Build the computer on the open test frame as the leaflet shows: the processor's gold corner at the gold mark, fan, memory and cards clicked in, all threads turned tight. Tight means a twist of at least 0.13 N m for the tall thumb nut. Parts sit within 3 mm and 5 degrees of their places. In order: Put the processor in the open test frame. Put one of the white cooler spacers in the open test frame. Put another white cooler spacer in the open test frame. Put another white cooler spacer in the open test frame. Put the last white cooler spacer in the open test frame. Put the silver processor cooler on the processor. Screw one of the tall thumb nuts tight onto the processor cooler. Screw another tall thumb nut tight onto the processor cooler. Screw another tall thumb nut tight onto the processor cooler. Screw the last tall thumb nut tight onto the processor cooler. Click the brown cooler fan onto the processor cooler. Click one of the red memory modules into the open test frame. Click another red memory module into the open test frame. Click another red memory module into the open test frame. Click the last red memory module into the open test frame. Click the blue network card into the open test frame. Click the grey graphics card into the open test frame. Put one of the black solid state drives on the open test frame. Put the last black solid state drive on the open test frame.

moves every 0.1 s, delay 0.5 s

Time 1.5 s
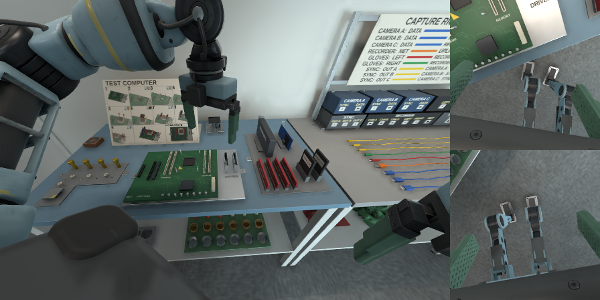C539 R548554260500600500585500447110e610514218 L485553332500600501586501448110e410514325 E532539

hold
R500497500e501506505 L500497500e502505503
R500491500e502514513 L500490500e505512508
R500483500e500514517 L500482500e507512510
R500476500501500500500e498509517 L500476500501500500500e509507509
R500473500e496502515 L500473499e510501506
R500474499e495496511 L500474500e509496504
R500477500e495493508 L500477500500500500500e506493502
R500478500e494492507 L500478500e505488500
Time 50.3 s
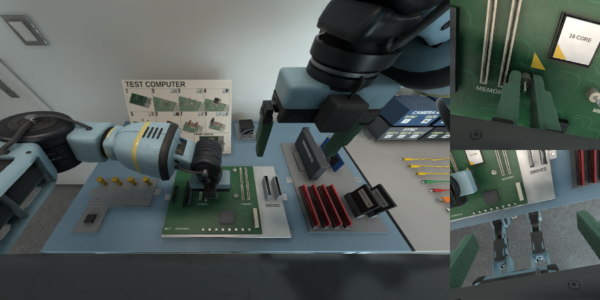C550 R525553294500600500600500499109e593533297 L484628306500600500600500501012e409555301 E500550

R498526541506499500500e510490493 L475467506
R497529547507499500500e507492495 L459476509
R497529549508499501500e501500499 L450488511
R497531549508499501500e498510503 L446500511
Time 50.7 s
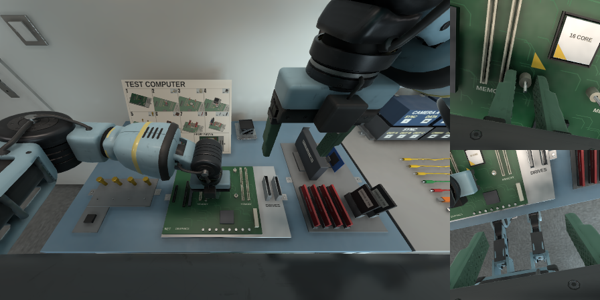C550 R525553294500600500600500500086e593533297 L483628306500600500600500501021e409554301 E500550

R498530550508499501500 L446502513
R498531549508499500500 L446504512500500500500
R497530549508499500500 L446504512
R496530549508499500500 L445504511
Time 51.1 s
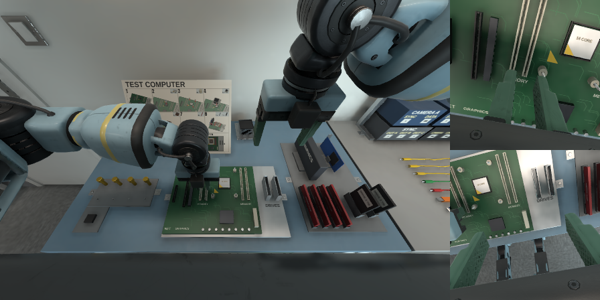C550 R524564311500600509600500501086e596529295 L474614308500600501600500501021e398545298 E500550

R497530549508499500500 L446504512e471498470
R497531548508499501500 L452504511500500500500e476497473
R497531548508499501500 L464503508
R498531549508499500500 L477502505
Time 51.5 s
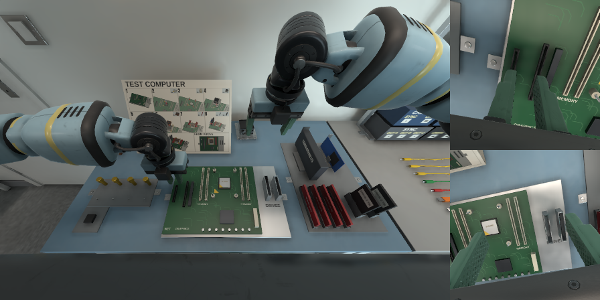C550 R523577332499598519600501502086e595534296 L450615313500600500600500501021e379545286 E500550

R497530549508499500500
R497530549508499501500 L498500501
R496530548508499501500
R497526542507499500500
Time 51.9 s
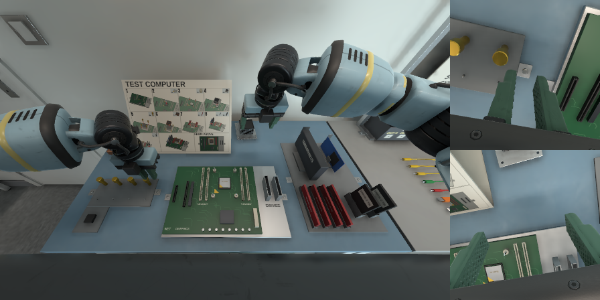C550 R522589353498595530600501504086e589541299 L428616317500600500600500501021e366545273 E500550

R497521532505499500500
R498513520504500501500
R499506508
R499501502501500500500
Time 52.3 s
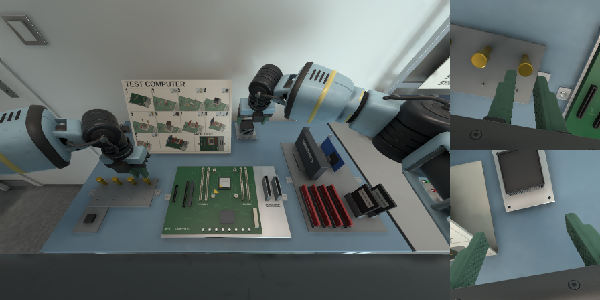C550 R521602374498592540600500505086e580549302 L421617318500600500600500501021e364545270 E500550

hold
R500500500
hold
hold
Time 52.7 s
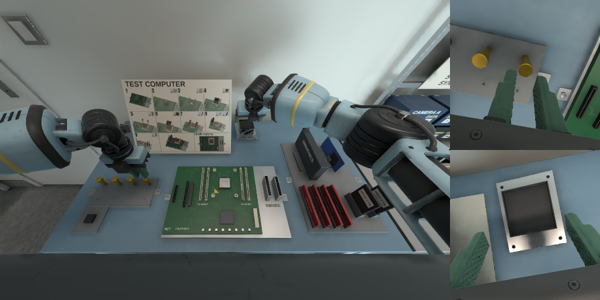C550 R520611388497589546600500506086e570554304 L422617318500600500600500501021e364545270 E500550

R501510506
R503521512
R503527514
R502526514
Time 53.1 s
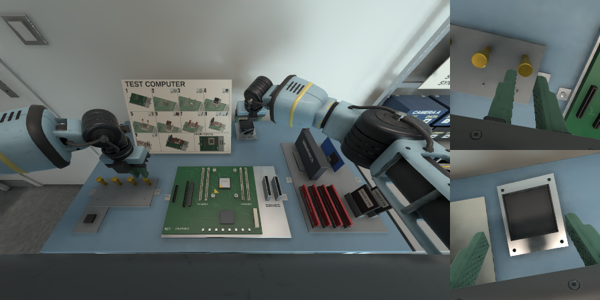C550 R520612389497588547600500506086e570554304 L422617319500600500600500501021e364545270 E500550

R500522511
R499517508
R500509505
hold
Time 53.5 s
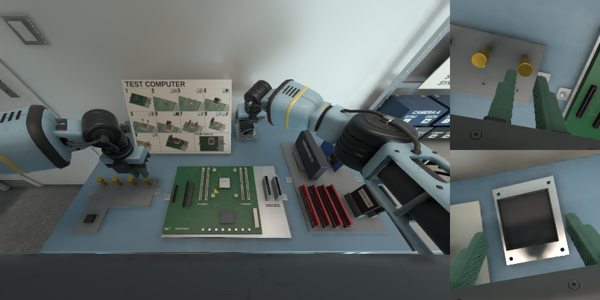C550 R521617392497588547600500506086e567557304 L422617319500600500600500501021e364545270 E500550

hold
R500500500
R500500500500501500460
R500500500500501500460
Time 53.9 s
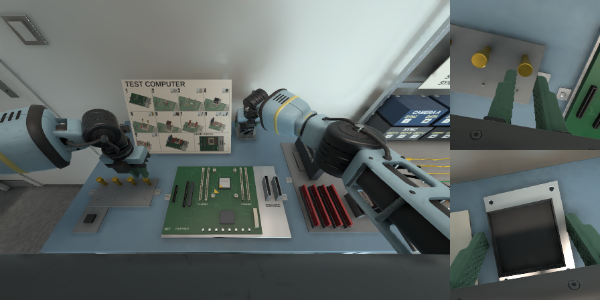C550 R521626396497588547600500506086e558562304 L422617319500600500600500501021e364545270 E500550

R500500500500500500460
R500500500500500500460
R500500500500500500490
R500500500500500500490
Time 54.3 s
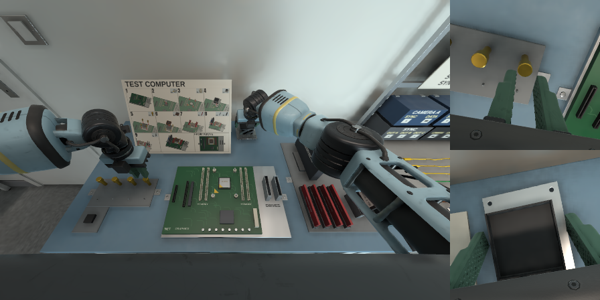C550 R521626397497588547600500506083e557562304 L422617319500600500600500501021e364545270 E500550

R500500500500500500490
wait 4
R501487499
R502474497
R506466489
R510468478500501500500
R512473469
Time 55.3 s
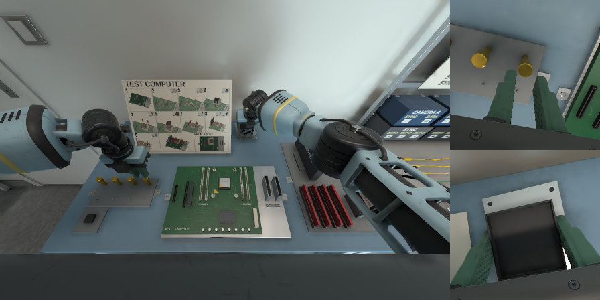C550 R521626397497588547600500506066e556562304 L422617319500600500600500501021e364545270 E500550

R510480461
R506486455
R501490450500501500500
R496494448
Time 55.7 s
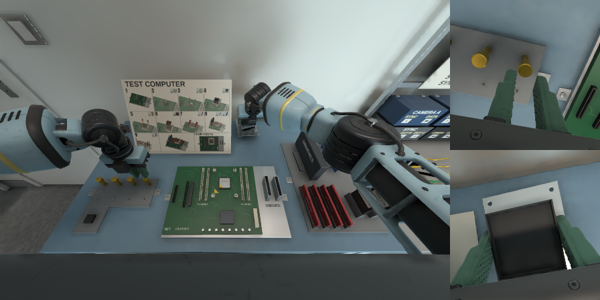C550 R522618394498588547600500505066e564558304 L422617318500600500600500501021e364545270 E500550

R491496448499501500500
R487496449
R483496449
R479495451500501500500
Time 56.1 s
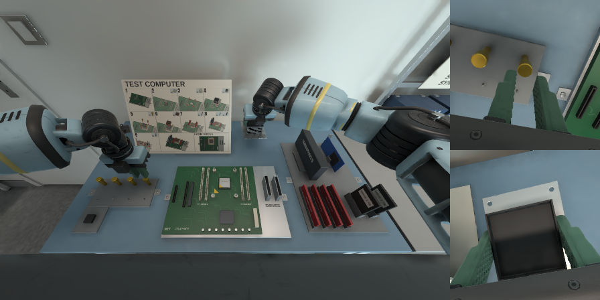C550 R526609378498588547600500505066e583552301 L421617318500600500600500501021e364545270 E500550

R475495452
R471496454
R467496458
R463498462500501500500
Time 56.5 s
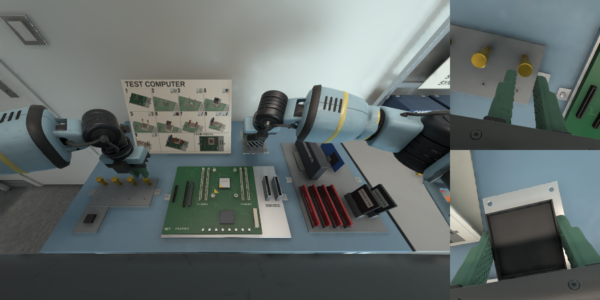C550 R523607356498588547600500503066e592551298 L421617318500600500600500501021e364545270 E500550

R460504468
R464512476500501500500
R478518488
R492519496
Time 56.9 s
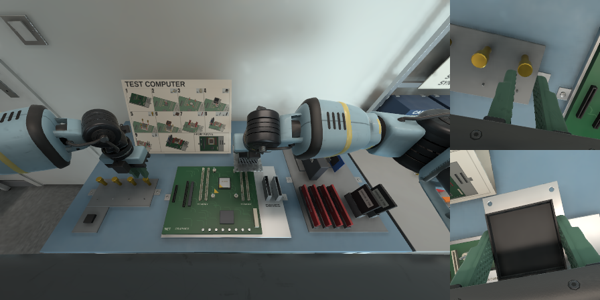C550 R515605338499588547600500502066e589551299 L421617319500600500600500501021e364545270 E500550

R499510499
R500502499
hold
hold
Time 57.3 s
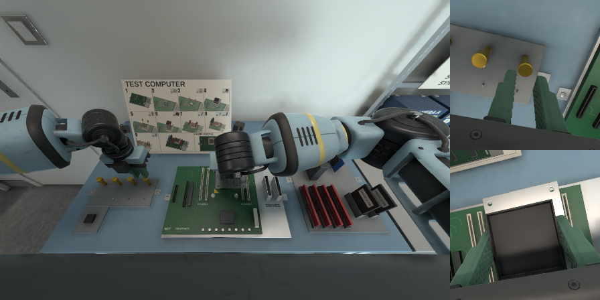C550 R499606323500588547600500501066e574554304 L422617319500600500600500501021e364545270 E500550

R500500500
R499502499
R498504499
R498505499500501500500
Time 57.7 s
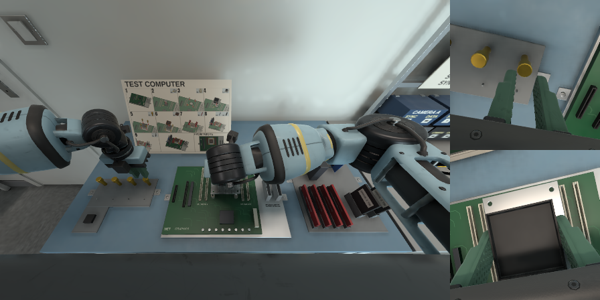C550 R495612321500588547600500501066e571557303 L421617318500600500600500501021e364545270 E500550

R499505499
R499504499
R500504500
R500505500
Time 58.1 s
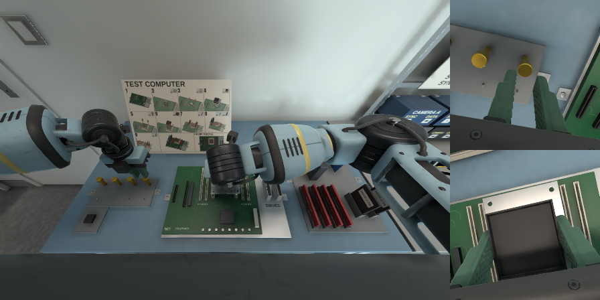C550 R495613321500588547600500501066e571557303 L422617319500600500600500501021e364545270 E500550

R500505500
R500505499
R500505499
R500505500
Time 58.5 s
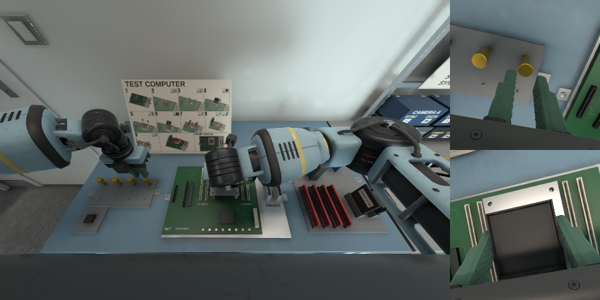C550 R494615321500588547600500500066e570559303 L422617318500600500600500501021e364545270 E500550

R500504500
hold
hold
R500501500500500500518 L500500500500500500513
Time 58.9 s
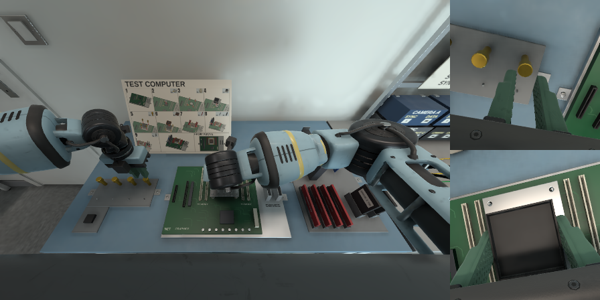C550 R494618321500588547600500500066e570560303 L422617318500600500600500501021e364545270 E500550

hold
hold
hold
R500496500
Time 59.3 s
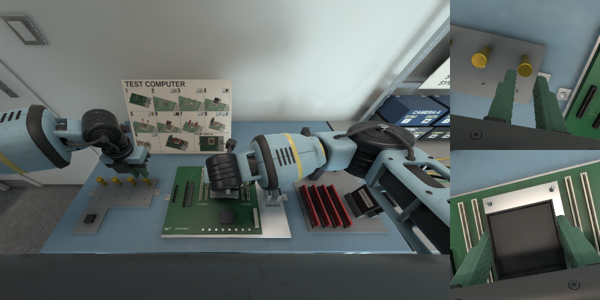C550 R494620321500588547600500500066e570561303 L422617319500600500600500501021e364545270 E500550

R500485500
R502472499499500500500
R508462495494500500500
R517460491490500500500
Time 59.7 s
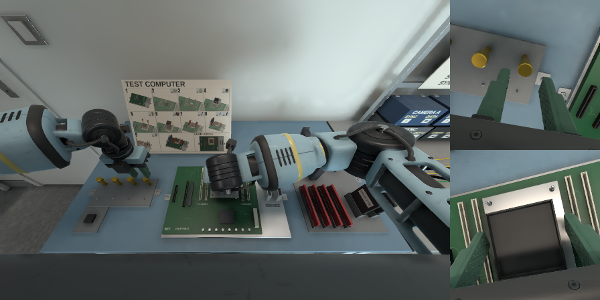C550 R494620321500588547600501500084e570561303 L422617319500600500600500501034e364545270 E500550

R529467486489499500500
R539477481489499500500
R545485479491500500500
R547492479492500499500
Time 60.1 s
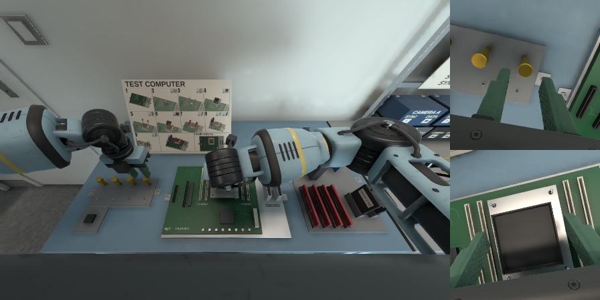C550 R495614320500589546600500500084e571558303 L422617319500600500600500501034e364545270 E500550

R548497479492500499500
R548499478491500499500
R548500478491500500500
R548500478492500500500
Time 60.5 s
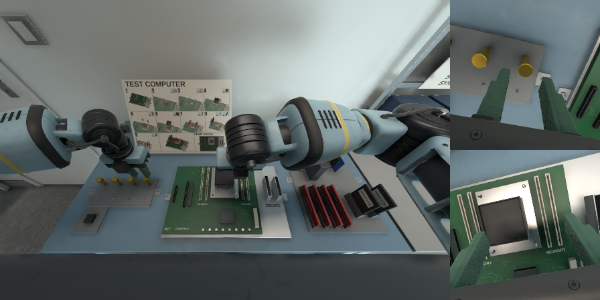C550 R506599315499595533600501501084e583550301 L422617319500600500600500501034e364545270 E500550

R549500478492500499500e543495461
R548500478491500499500e539494458
R547500478491500500500e536495454
R543500480492500500500 L500503500
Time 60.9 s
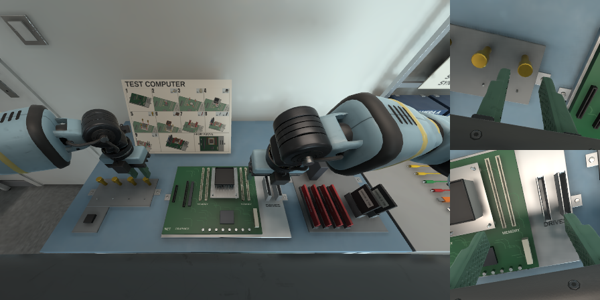C550 R526597306500598521600500501084e603549292 L422617319500600500600500501034e364545270 E500550

R534500485494500499500 L500512501
R523499490496500499500 L500519502
R511500495 L500520501
L500516501
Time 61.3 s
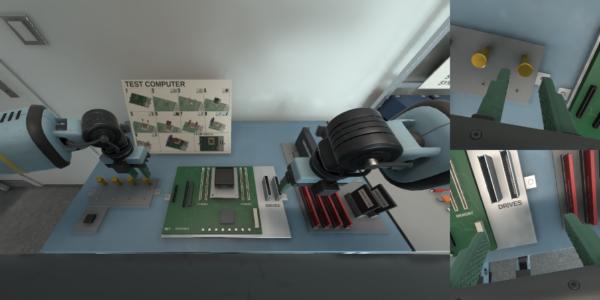C550 R544597297500599511600500501084e622548276 L422617319500600500600500501034e364545270 E500550

hold
L500502500
L500500500
hold
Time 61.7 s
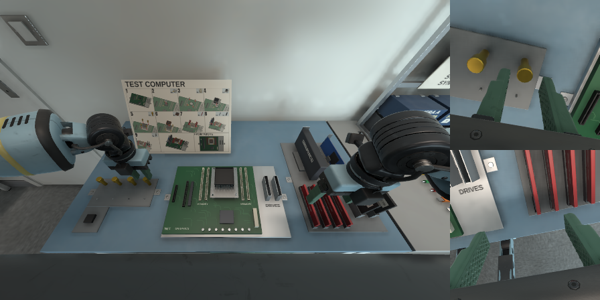C550 R562596289500600501600500501084e632547260 L421621319500600500600500501034e365547271 E500550

L500500500500500500466
hold
hold
hold
hold
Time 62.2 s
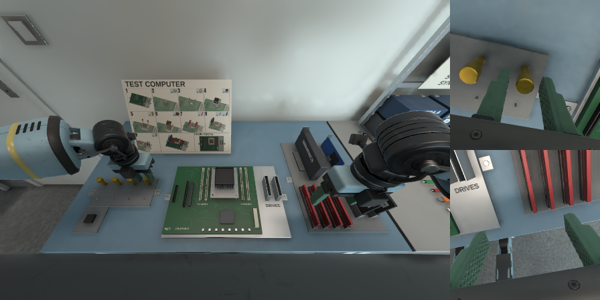C550 R563596289500600500600500501084e633547259 L422625319500600500600500501034e365548272 E500550

hold
L500489500
L502477500
L511467501
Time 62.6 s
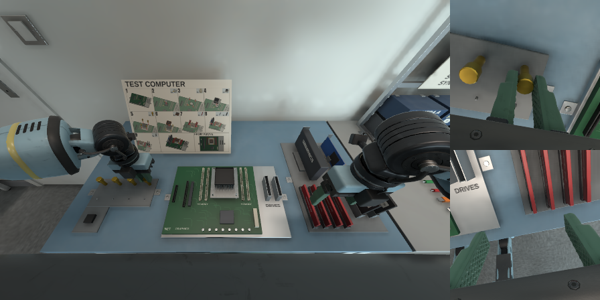C550 R563596289500600500600500501084e633547259 L422625319500600500600500501018e365548272 E500550

L521464503e508483511
L534469505500499500500
L543478506
L549487507
L550492507
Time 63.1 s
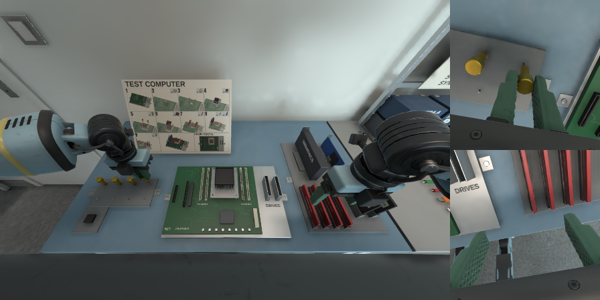C550 R563596289500600500600500501084e633547259 L422619319500600500600500501018e365547271 E500550

L551495507499499500500e538495530
L551495507
L551496508
L551497507
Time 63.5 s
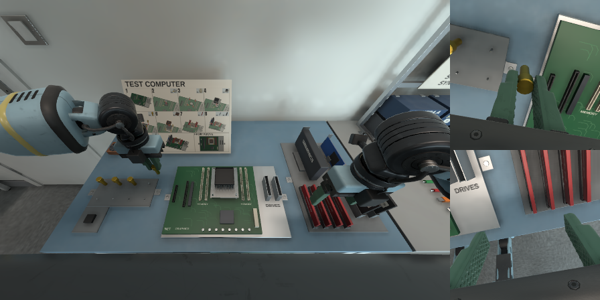C550 R563596289500600500600500501084e633547259 L438607322500600501600500502018e372541279 E500550

L550496507
L551495508501499500500
L551496508
L550498507e548498510
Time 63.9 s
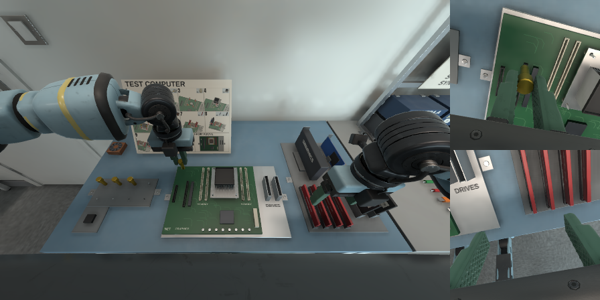C550 R563596289500600500600500501084e633547259 L460605325500600500600500503018e388539293 E500550

L549504507e548502507
L544511507e544507504
L528519504500499499500
L511520502
